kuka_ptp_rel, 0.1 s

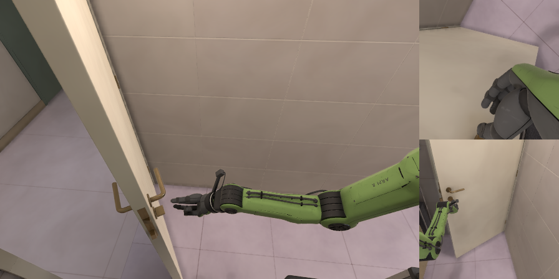R joints 14 6 79 -44 170, 655 -242 980, 99 6 -8, -7 -24 -97, 23, tips 15 28 124, 24 65 125, 6 65 125, -10 40 66. Torso joints 883. Camera 482 115 1686, 10 -69 -72, -99 -12 -2

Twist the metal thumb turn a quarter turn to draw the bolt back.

PTP_REL {A1 0.49, A2 -0.27, A3 -0.68, A4 -0.27, A5 0.39}
GRIP(22.5)
